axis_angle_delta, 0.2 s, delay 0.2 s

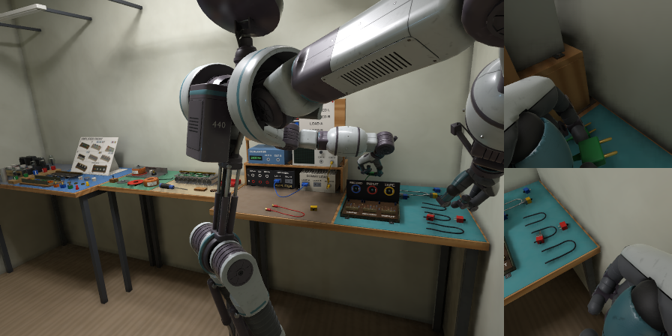R 415 -412 1046, -16 57 -80, 94 -17 -31, 10, tips 24 37 133, 26 80 135, 9 54 93. L 866 189 922, 40 5 -92, 18 -98 2, 13, tips 25 -35 133, 27 -81 136, 9 -56 79. Base. Camera -426 -813 1383, 48 84 -24, 86 -51 -6

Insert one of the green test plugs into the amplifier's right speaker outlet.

right position: 0.0 0.0 -0.1; rotation: -0.60 0.79 0.11 0.1; gripper: 1.0; thumb: 0.0 0.0 0.0; index: 0.0 0.0 0.0; middle: 0.0 0.0 0.0
left position: -1.7 -2.0 10.3; rotation: -0.01 -0.67 -0.74 10.0; gripper: 0.0; thumb: 0.3 -2.7 -1.4; index: 0.5 2.8 -1.7; middle: 0.0 0.0 0.0
base: 0.0 0.0 0.0
